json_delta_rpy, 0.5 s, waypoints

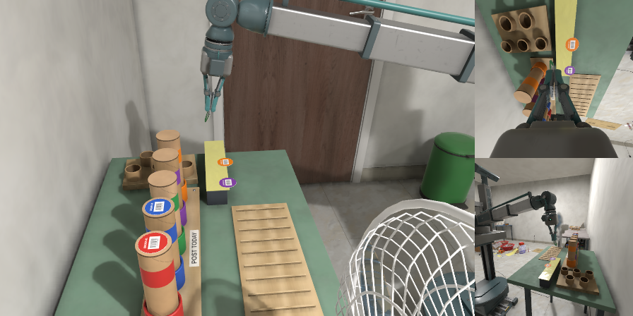R 906 -159 227, 16 0 -99, -99 0 -16, 0. Base. Camera 923 722 599, -8 -85 -51, -100 9 0

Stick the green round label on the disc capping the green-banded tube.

{"arm": {"position": {"x": 67.7, "y": 183.4, "z": 50.0}, "rotation": {"roll": 0.1, "pitch": -7.1, "yaw": -0.1}}, "base": {"forward": -0.2, "left": 0.0, "turn_left": 0.0}}
